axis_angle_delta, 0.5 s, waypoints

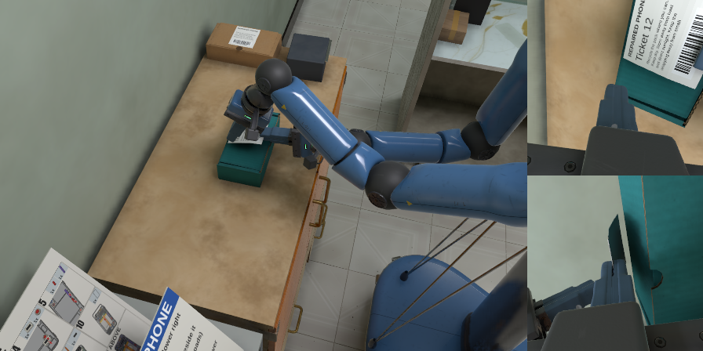R 645 -70 89, 99 2 -10, -10 -1 -99, 0. L 709 -9 133, 43 1 -90, -90 -2 -43, 0. Base. Camera 424 747 1040, 16 -58 -80, -96 -27 1

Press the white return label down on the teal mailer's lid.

right position: 0.0 -0.1 -1.0; rotation: 0.53 0.53 0.66 0.1; gripper: 0.0
left position: 0.9 -2.8 -2.6; gripper: 0.0
base: 0.0 0.0 0.0
